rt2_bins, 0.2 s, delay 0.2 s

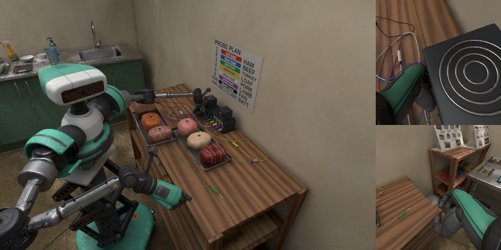R 538 -215 242, 19 56 -80, 94 -35 -3, 11, tips 17 28 106, 17 66 108, 6 44 74, -10 40 66, -21 39 60. L 498 645 19, 52 -10 -85, 64 -61 46, 0, tips 16 -38 104, 18 -59 109, 6 -44 63, -10 -42 56, -22 -42 51. Base. Camera 676 -711 905, -18 80 -57, 98 21 0

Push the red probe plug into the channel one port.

0 128 128 128 128 128 128 224 128 128 128 128 128 128 128 128 128 128 128 128 128 128 128 128 129 129 128 128 128 255 128 128 128 128 128 128 128 128 128 128 128 128 128 128 128 128 128 128
